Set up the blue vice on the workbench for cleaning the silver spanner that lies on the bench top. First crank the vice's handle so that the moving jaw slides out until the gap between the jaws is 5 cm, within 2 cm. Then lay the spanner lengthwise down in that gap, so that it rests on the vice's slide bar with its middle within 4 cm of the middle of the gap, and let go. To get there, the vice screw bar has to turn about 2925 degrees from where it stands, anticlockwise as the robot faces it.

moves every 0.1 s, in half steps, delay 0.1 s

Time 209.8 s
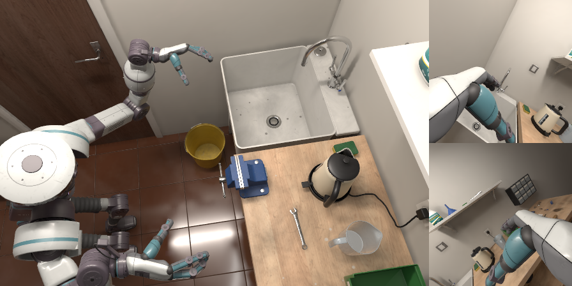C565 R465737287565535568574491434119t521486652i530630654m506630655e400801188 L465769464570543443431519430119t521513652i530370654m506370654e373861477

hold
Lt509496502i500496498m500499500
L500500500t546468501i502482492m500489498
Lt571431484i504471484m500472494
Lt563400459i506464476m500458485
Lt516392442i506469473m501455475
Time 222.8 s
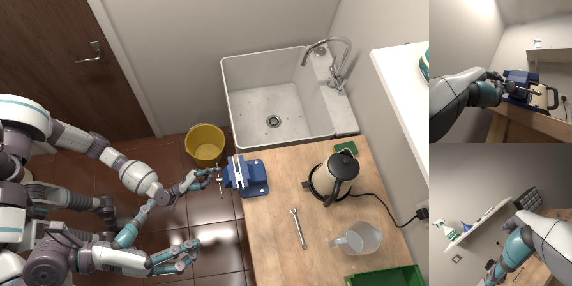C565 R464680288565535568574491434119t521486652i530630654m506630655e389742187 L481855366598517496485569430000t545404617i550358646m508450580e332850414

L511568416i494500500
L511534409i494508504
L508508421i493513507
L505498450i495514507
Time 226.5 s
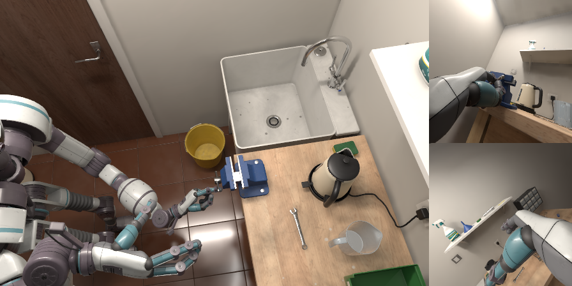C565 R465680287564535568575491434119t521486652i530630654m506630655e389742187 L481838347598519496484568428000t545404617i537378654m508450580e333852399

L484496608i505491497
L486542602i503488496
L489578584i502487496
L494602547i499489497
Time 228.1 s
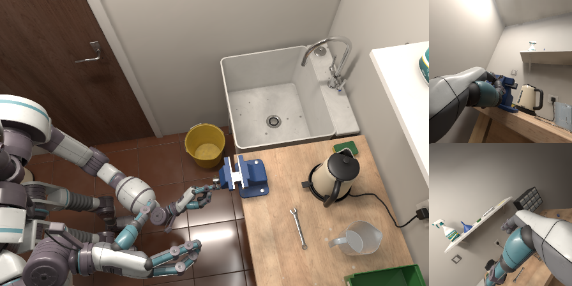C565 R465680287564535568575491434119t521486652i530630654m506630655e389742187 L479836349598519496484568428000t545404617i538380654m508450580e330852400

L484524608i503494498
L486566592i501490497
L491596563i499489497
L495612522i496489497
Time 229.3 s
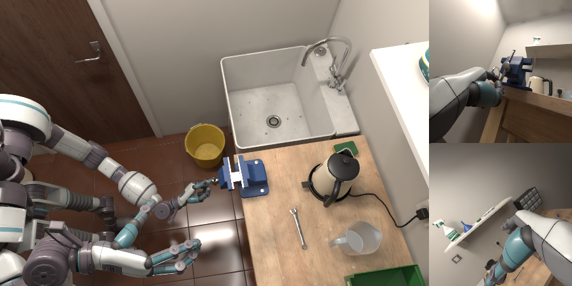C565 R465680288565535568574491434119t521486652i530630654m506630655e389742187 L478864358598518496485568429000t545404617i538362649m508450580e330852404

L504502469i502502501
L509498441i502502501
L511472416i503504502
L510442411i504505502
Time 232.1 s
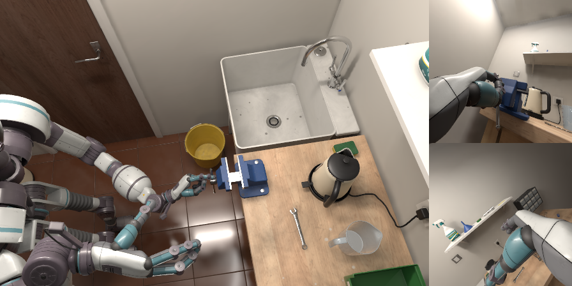C565 R465680287565535568575491434119t521486652i530630654m506630655e389742187 L474839362598518495484569430000t545404617i547376653m508450580e325852413

L494608536i499490497e497498518
L500614494i496494498
L506598448i493499501
L510572413i492501502
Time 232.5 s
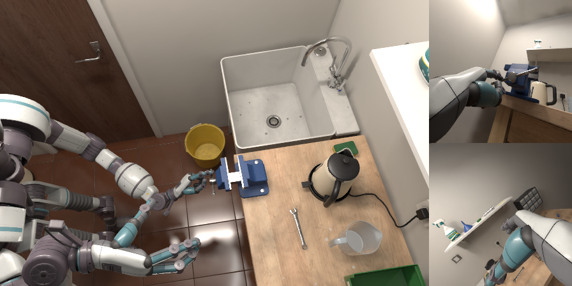C565 R464680288565535568574491434119t521486652i530630654m506630655e389742187 L474859362598517496485569429000t545404617i549354644m508450580e327852412

L513528395i493509505
L513488393i491515507
L511444409i495518508
L507412436i498516507
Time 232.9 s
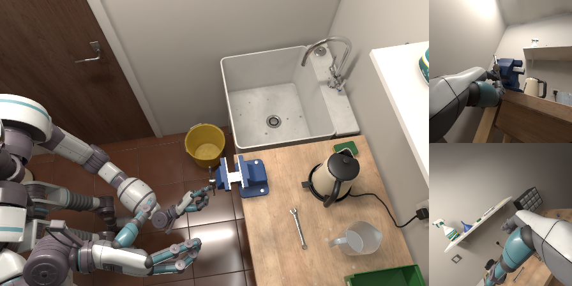C565 R465680288565535568574491434119t521486652i530630654m506630655e389742187 L477858343598518497485567427000t545404617i533360648m508450580e333853396

L502396479i502510504
L495396522i505503501
L488420566i506499500
L486450593i506495499
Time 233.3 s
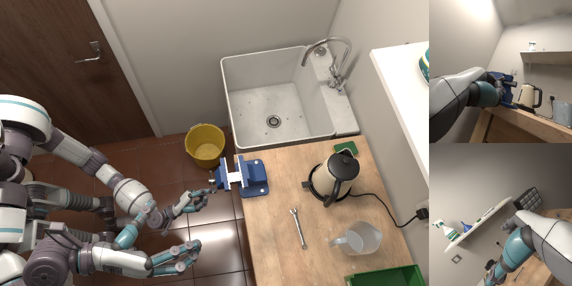C565 R465680287564535568575491434119t521486652i530630654m506630655e389742187 L475837348598519496484568428000t545404617i536380655m508450580e329853399

L484494608i505492498
L485536606i505489497
L489576584i503486496
L492600557i501486496
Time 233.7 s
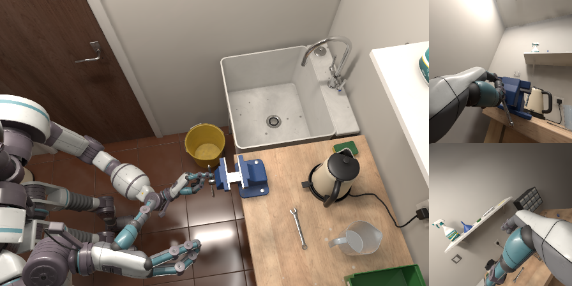C565 R464680287565535568575491434119t521486652i530630654m506630655e389742187 L472844365598518495484570430000t545404617i546368651m508450580e323852414

L495600522i497488495
L500582496i495493497
L503548488i494497499
Li496498499
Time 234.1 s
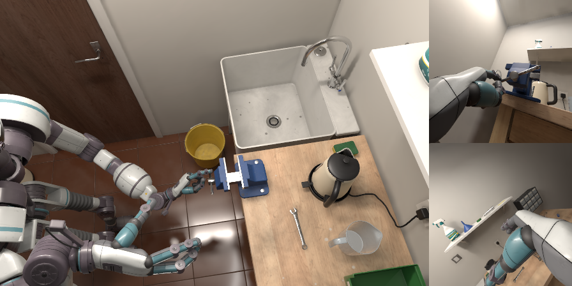C565 R465680288565535568574491434119t521486652i530630654m506630655e389742187 L472858366598518496485569429000t545404617i543357646m508450580e323852414

Li496500500
Li497504502
Li499506503
Ri499500500m500492500 Li501507503
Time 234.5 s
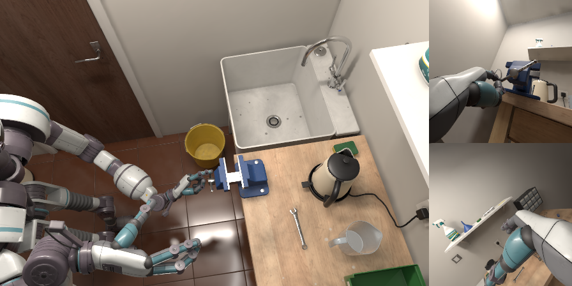C565 R465680288565535568575491434119t521486652i530630654m506630655e389742187 L472858366598518496485568429000t545404617i539358647m508450580e323852413

Ri496500500m500468494 Li501505502
Ri493500499m501438471 Li501505502
Ri493500499m502436445 Li501505502
Li501505502
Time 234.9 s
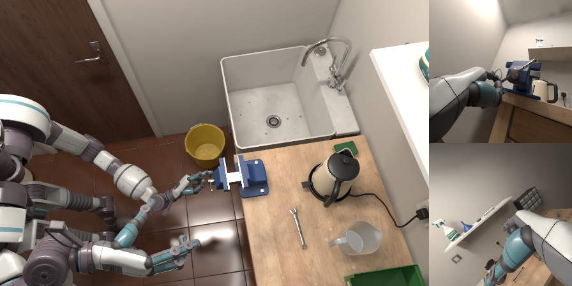C565 R465680288565535568575491434092t521486652i523629653m507569626e389742187 L472858366598518496485568429000t545404617i540362649m508450580e323852413

Li501505502
Rm501497491
Rm501499493 Li500504502
R503502499t500501500i500492502 L499500497
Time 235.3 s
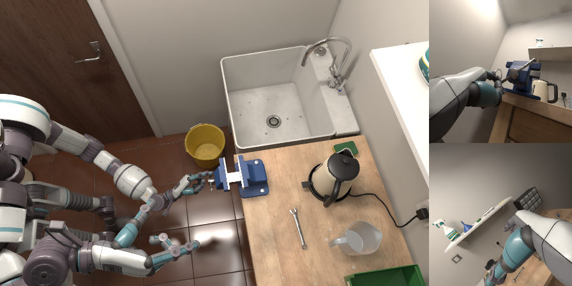C565 R465680288565535568574491434085t521486652i522629653m508554597e389742187 L472858366598518496485568429000t545404617i541365650m508450580e323852413

R509514499497500501500t500504501i500488502 L486498498
R519530501497498503500t500508501i500486501 L468496500i500502501
R532554502494494504500t500510501i500488500 L449496518i500501500
R542572502491492505500t500511501i500490500 L440496542i500499499e449492555
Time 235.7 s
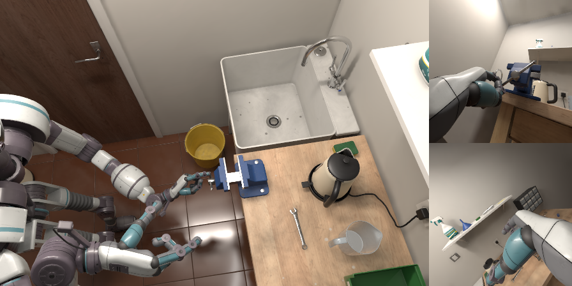C565 R469687288562538568576491436069t522494653i522614654m509554593e387744186 L466857367598519496484568429000t545404617i540367651m508450580e317852416

R550584503489490506500t500511500i500490499 L443500570i500497499e449484572
R556590506489490506500t500511500i500489494 L453504589e449480576
R559594505489490506500t500511500i501489488 L462506588e454478570
R559594505489490506500t500509498i502490484 L467504575
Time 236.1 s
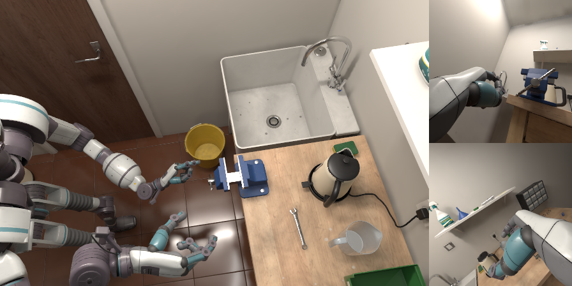C565 R480706289555547569581489443049t522507653i522599648m509554593e382750183 L455858384598519496484568429000t545404617i541364650m508450580e307848432

R557592504489490506500t501510491i503491487 L475502555
R555594503489490506500t502511484i502491492 L483502536
R557594504489490506500t502510482i502491497 L492502519
R557592504489490506500t501508488i501494500
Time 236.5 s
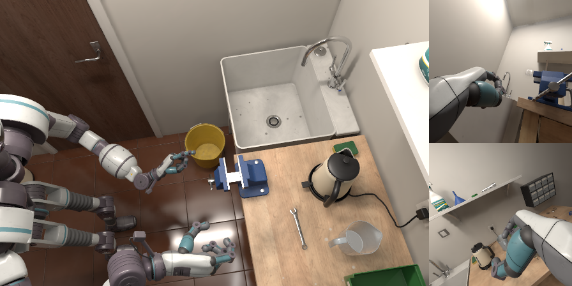C565 R492727290547555569586489450028t524522639i525587635m509554593e382756184 L451858392598518496484568429000t545404617i541364650m508450580e302845438

R556592506489490506500t500508494i500496500
R556594506489490506500t500510498i500498500 L500500500
R556592506489490506500t500500501i500496498m500500499
R556592506489490506500t500499500i500499500
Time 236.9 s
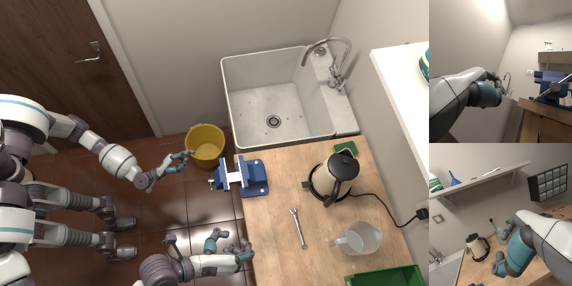C565 R506750291537564567591489460018t524530634i526581634m509554593e386762188 L451858392598518496484568429000t545404617i540364650m508450580e302845438

R556592506489492506500t500501500
R556592506490492504500t500505499
R556594506489490506500i500501500
R554594505489490506500t501506498i501494498m500500498
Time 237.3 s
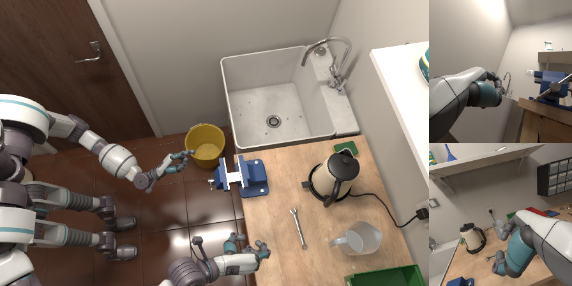C565 R516768292530571564594491467015t524533633i526582635m509554592e391769194 L451858392598518496484568429000t545404617i541364650m508450580e302845438

R556592506489490506500t500501500i500501500m500500501
R556592506489492506500m500500501
R556588506490492504500
R553586507490492504500
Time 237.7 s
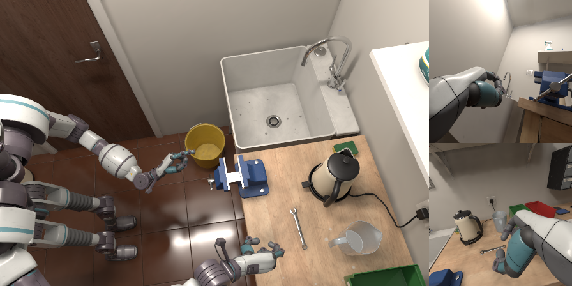C565 R528788293521577560597493475014t524534633i526583635m509554593e398774202 L451858392598518496484568429000t545404617i541364650m508450580e302845438

R555580509490492504500
R555578509490492504500
R555576509490492504500
R554572511490494504500
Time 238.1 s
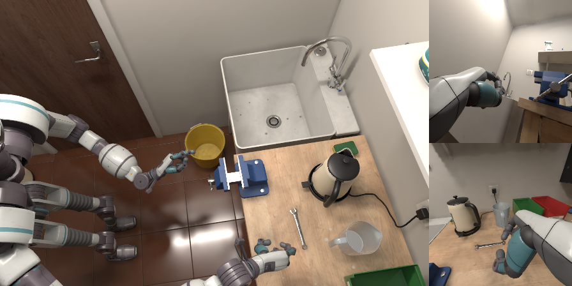C565 R540806295514582556598495482014t524534633i526583635m509554593e406779212 L451858392598518496484568429000t545404617i540364650m508450580e302845438

R554568511490494503500
R551566512492494503500
R551562512492496503500
R552558515493496501500
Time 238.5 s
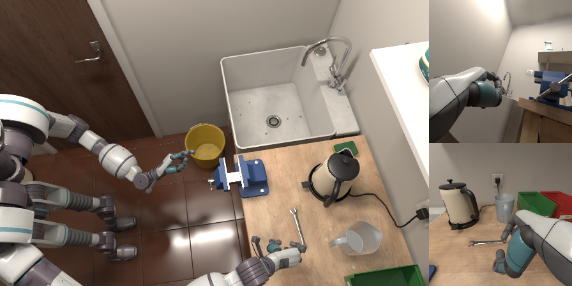C565 R551820297508585551599498488014t524534633i526583635m509554593e415781225 L451858392598518496485568429000t545404617i540364650m508450580e302845438

R550556516493496501500
R550552516493496501500
R550548516495496502500
R548546515495496502500
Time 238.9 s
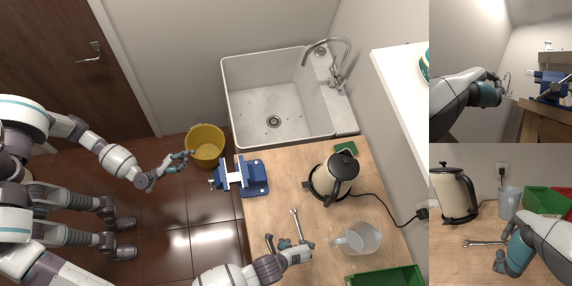C565 R563834301504588548600500493015t524534633i526583635m509554593e424781241 L451858392598518496485568429000t545404617i540364650m508450580e302845438

R538534513495498502500
R527524509496500500500
R516512504
R506506500498500499500
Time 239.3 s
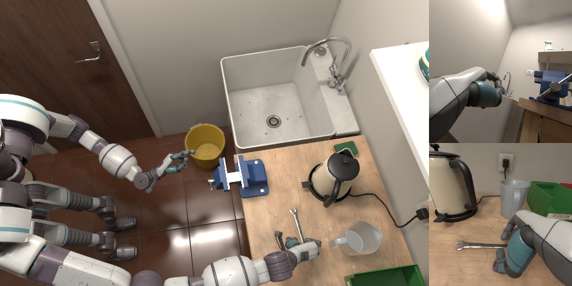C565 R568839303502589546600501494015t524534633i526583635m509554593e429780253 L451858393598518496485568429000t545404617i540364650m508450580e302845438

hold
hold
R499500502
hold
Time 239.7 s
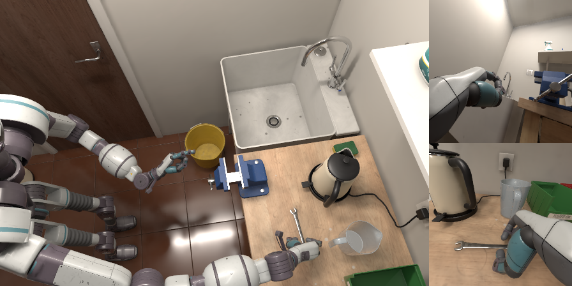C565 R568839303503589545600500494015t524534633i526583635m509554593e429780253 L451858393598518496485568429000t545404617i540364650m508450580e302845438

hold
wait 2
L500498500
hold
hold
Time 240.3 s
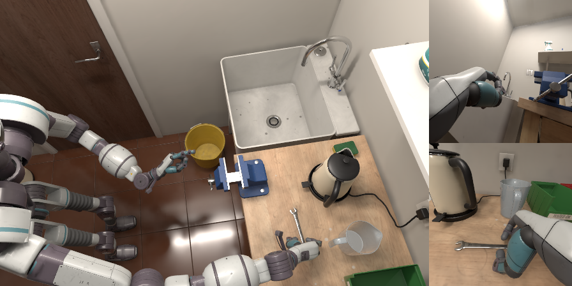C565 R568839303503589545600500494015t524534633i526583635m509554593e429780253 L451858392598518496484568429000t545404617i540364650m508450580e302845438

hold
R502500501
R504504502
R506506502
R506508502
R506508500
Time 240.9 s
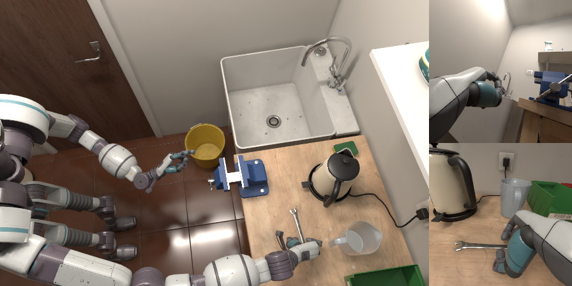C565 R569840303503589545600500494015t524534633i526583635m509554593e430779255 L451858392598518496484568429000t545404617i540364650m508450580e302845438

R506508500
R506508500
R506508502
R506508502
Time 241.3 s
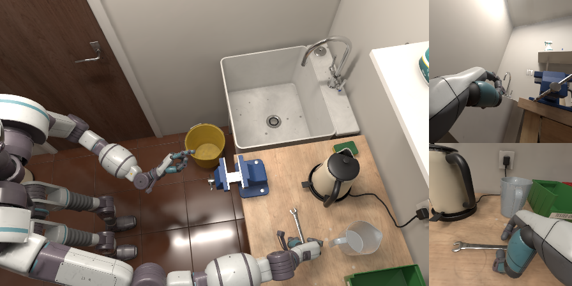C565 R570841303503589545600500494015t524534633i526583635m509554593e431779259 L451858392598518496485568429000t545404617i540364650m508450580e302845438

R504508502
R501510498
R499510497
R500508500
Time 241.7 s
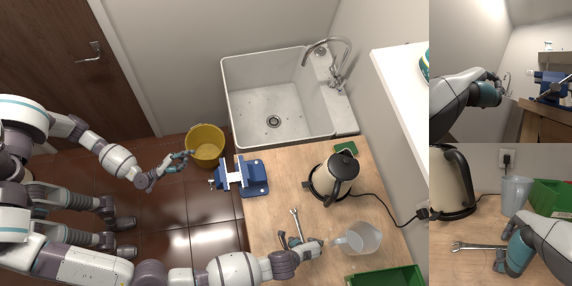C565 R570843303503589545600500493015t524534633i526583635m509554593e431779260 L451858392598518496485568429000t545404617i541364650m508450580e302845438

R499508502
R499508502
R500508500
R500500500
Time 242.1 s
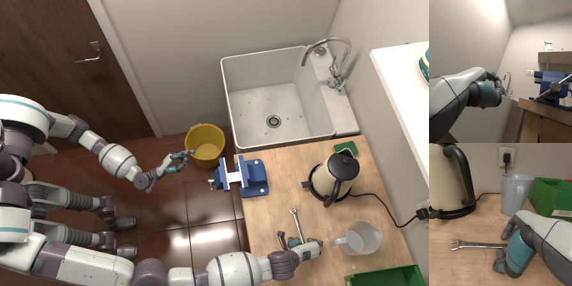C565 R570844303503589545600500494014t524534633i526583635m509554593e431779261 L451858392598518496485568429000t545404617i540364650m508450580e302845438

hold
hold
hold
hold
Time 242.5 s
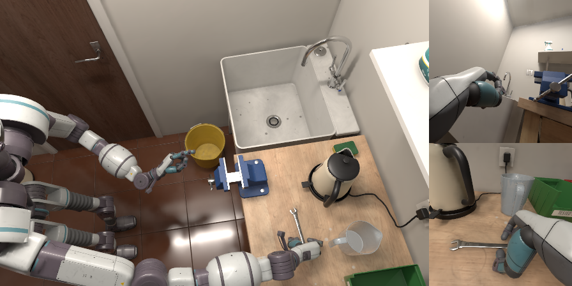C565 R570844303503589545600500493014t524534633i526583635m509554593e431779261 L451858392598518496485568429000t545404617i540364650m508450580e302845438

hold
Rt500503500i500497500
Rt500505500i501495500
R500502500
R500504500i501495500
Ri500495500
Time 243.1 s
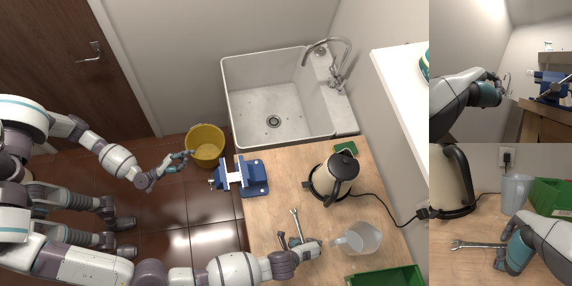C565 R570844303503589545600500494007t525538633i527578635m509554593e431779261 L451858392598518496485568429000t545404617i540364650m508450580e302845438

hold
Rt499502500i500495500
Rt499503500i500495500
hold
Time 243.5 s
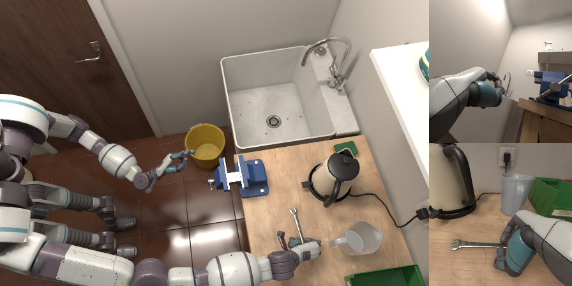C565 R570844303503589545600500494003t525540633i527572635m509554593e431779261 L451858392598518496485568429000t545404617i540364650m508450580e302845438

Rt500504500i501495500
Ri501495500
Rt499500500i500499499
Rt500503499i500497498m500500498
Ri500498498m500499496
Rt500504499i500497499
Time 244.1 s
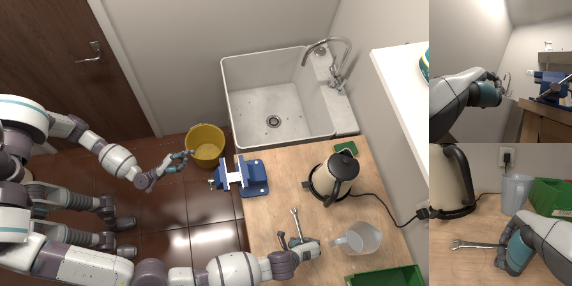C565 R570844303503589545600500494000t524541633i527569635m509554592e431779261 L451858392598518496485568429000t545404617i540364650m508450580e302845438

Rt500505499m500500496
Rt500505498i501496498m500500496
Rt500506498i501495498
Ri501494497m500500497
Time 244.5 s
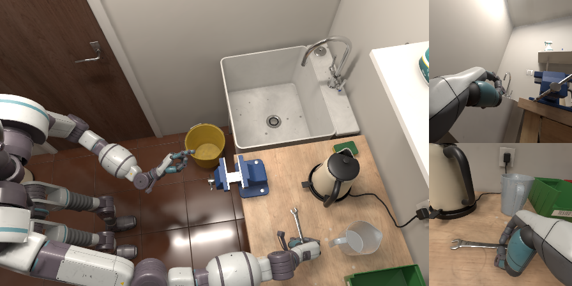C565 R570844303503589545600500494000t524542633i527569635m509554587e431779261 L451858392598518496485568429000t545404617i540364650m508450580e302845438

R500498500503500499500t500507497m500500497
R501486498509500499500
R500472500513500499500i501494497m500500497
R495452502520498499500t501504498i501496498m500501497
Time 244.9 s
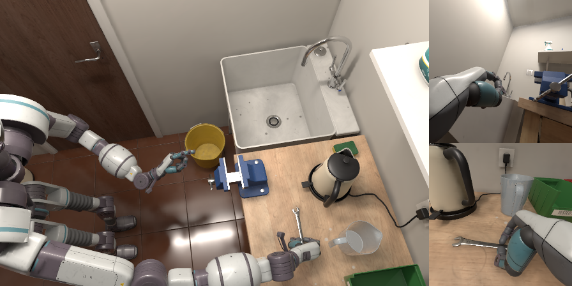C565 R570842303503587549600500494000t524542633i527569636m509554583e431780259 L451858392598518496484568429000t545404617i540364650m508450580e302845438

R484438507524498499500
R471424514527498498500t501505498i501495497m500501498
R456418519527496498500i501494497m500501498
R446416526526494500500t501506498i501493497
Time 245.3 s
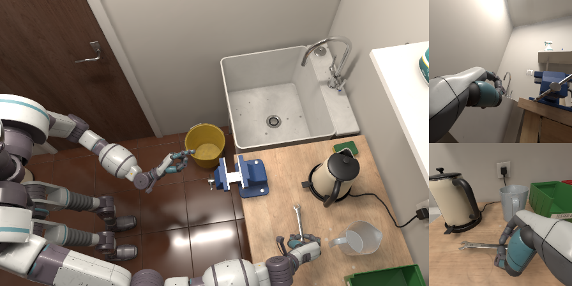C565 R566828306503578563600500495000t524542633i527569636m509555580e425783246 L451858393598518496484568429000t545404617i540364650m508450580e302845438

R440418531523494501500t501507497
R430430538522492500500t501508496i502492495
R422446544520490499500t501509496
R413462549517490501500
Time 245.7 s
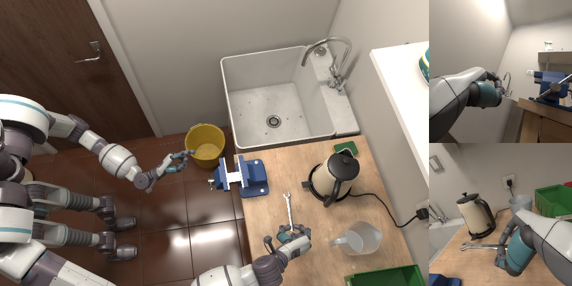C565 R552812314501567574600500499000t524542633i528568636m509556579e417786232 L451858392598518496484568429000t545404617i540364650m508450580e302845438

R408476551514490502500
R407490553512490503500
R406498555510490502500e460528471
R406504555506490500500e463528474
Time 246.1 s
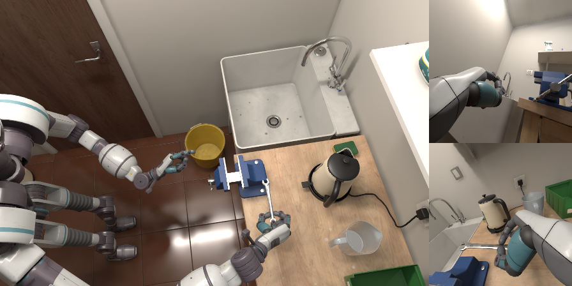C565 R532807325496561579600500506000t524542633i528568636m509556579e408791223 L451858392598518496485568429000t545404617i540364650m508450580e302845438

R410508552506490502500
R419510545504490502500
R435504538504492500500
R455506525504494502500
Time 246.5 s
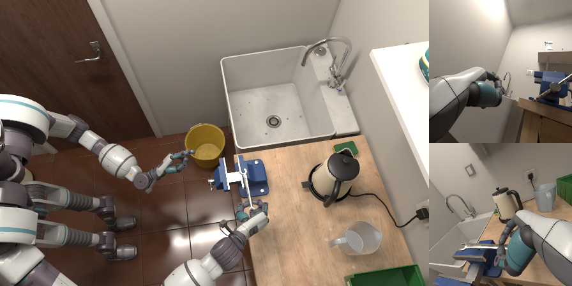C565 R513808336491558581599499512000t524542633i528568636m509556579e401795218 L451858392598518496485568429000t545404617i540364650m508450580e302845438

R474504515
R488502508
R494500504500498500500
hold
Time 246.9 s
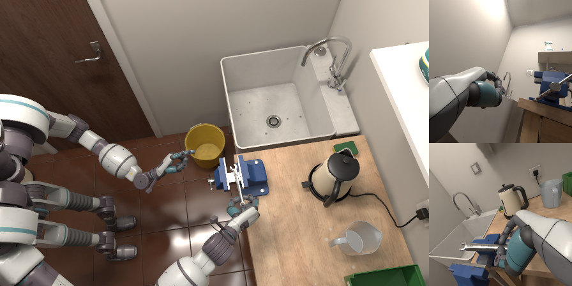C565 R508809339489557581599500514000t524542633i528568636m509556579e400796218 L451858392598518496485568429000t545404617i540364650m508450580e302845438

hold
R499518502502500501500
R496536505504502502500
R494552508504502502500
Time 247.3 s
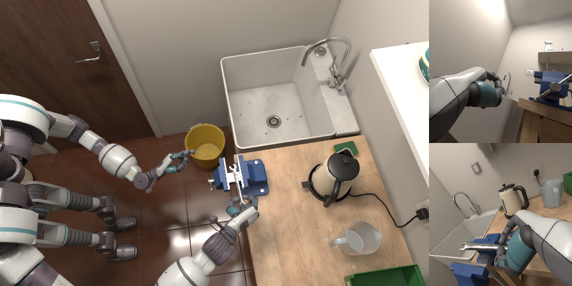C565 R507811339489557581599500514000t524542633i528568636m509556579e399798218 L451858392598518496485568429000t545404617i540364650m508450580e302845438

R494558510504504500500
R491558516504504500500
R489552521504502502500
R491538527502502501500
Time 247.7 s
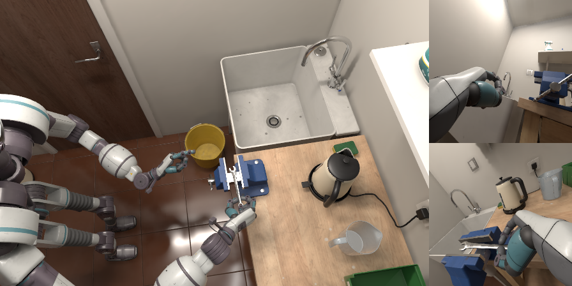C565 R506823342490554583599500512000t524542633i528568636m509556579e397803221 L451858392598518496484568429000t545404617i540364650m508450580e302846438

R492530529
R493522532
R493518532
R493512527
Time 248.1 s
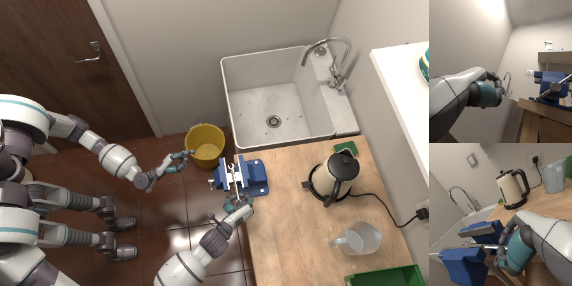C565 R504829349491554584599500511000t524542633i528568636m509556579e397807225 L451858392598518496485568429000t545404617i540364650m508450580e302845438

R495508522
R494506519
R496506516
hold
